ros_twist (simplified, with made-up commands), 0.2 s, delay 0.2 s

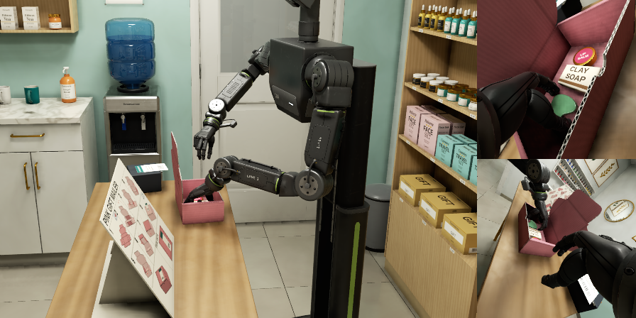R 307 -302 123, 17 20 -96, 63 73 26, 49, tips 13 8 105, 20 70 105, 6 70 105, -8 33 56, -18 33 50. L 391 -53 16, 1 0 -100, -81 59 -1, 56, tips 13 -5 104, 20 -73 105, 6 -74 106, -9 -34 53, -18 -33 48. Base. Camera 802 1561 768, -30 -90 -32, -95 31 1

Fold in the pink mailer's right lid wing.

right_twist: {linear: {x: 0.000, y: 0.000, z: 0.000}, angular: {x: 0.00, y: 0.00, z: 0.00}}
right_gripper: {position: 0.049}
right_thumb: {thumb_x: 0.000, thumb_y: 0.000, thumb_z: 0.000}
right_index: {index_x: 0.000, index_y: 0.000, index_z: 0.000}
right_middle: {middle_x: 0.000, middle_y: 0.000, middle_z: 0.000}
right_ring: {ring_x: 0.000, ring_y: 0.000, ring_z: 0.000}
right_little: {little_x: 0.000, little_y: 0.000, little_z: 0.000}
left_twist: {linear: {x: 0.000, y: 0.000, z: 0.038}, angular: {x: 0.00, y: -0.04, z: 0.00}}
left_gripper: {position: 0.057}
left_thumb: {thumb_x: 0.000, thumb_y: 0.000, thumb_z: 0.000}
left_index: {index_x: 0.000, index_y: 0.000, index_z: 0.000}
left_middle: {middle_x: 0.000, middle_y: 0.000, middle_z: 0.000}
left_ring: {ring_x: 0.000, ring_y: 0.000, ring_z: 0.000}
left_little: {little_x: 0.000, little_y: 0.000, little_z: 0.000}
cmd_vel: {linear: {x: 0.000, y: 0.000}, angular: {z: 0.00}}
